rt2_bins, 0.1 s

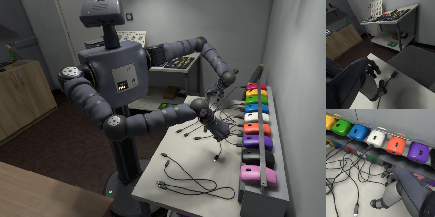R 516 193 92, -42 25 -87, 82 52 -25, 50, tips 15 2 124, 15 91 125, 6 43 74, -10 40 66, -21 39 59. L 257 544 53, -5 28 -96, 100 6 -4, 9, tips 18 -30 106, 18 -64 108, 6 -44 74, -10 -40 66, -22 -39 59. Base. Camera 947 -409 672, -69 51 -51, 63 77 -8

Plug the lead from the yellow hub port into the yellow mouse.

0 128 128 128 128 128 128 122 128 128 128 128 128 128 128 128 128 128 128 128 128 128 128 128 126 127 129 128 136 230 128 128 128 128 128 128 128 128 128 128 128 128 128 128 128 128 128 128
